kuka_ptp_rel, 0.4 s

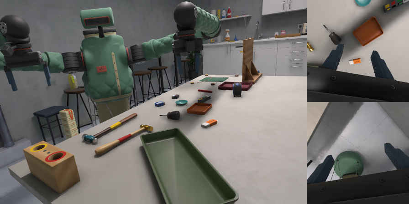R joints 110 59 -95 110 -76 98 -128, 707 -324 200, 0 0 -100, 0 -100 0, 110. L joints 107 47 -96 94 102 -96 37, 826 277 183, 0 0 -100, 17 99 0, 60. Torso joints 480. Camera 1556 -77 311, -92 24 -29, 28 95 -11

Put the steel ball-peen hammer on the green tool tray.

R: PTP_REL {A1 0.01, A2 0.08, A3 -0.01, A4 0.05, A5 -0.02, A6 0.00, A7 0.01}
L: PTP_REL {A1 -1.80, A2 -6.30, A3 0.93, A4 0.51, A5 -0.23, A6 1.70, A7 -4.48}
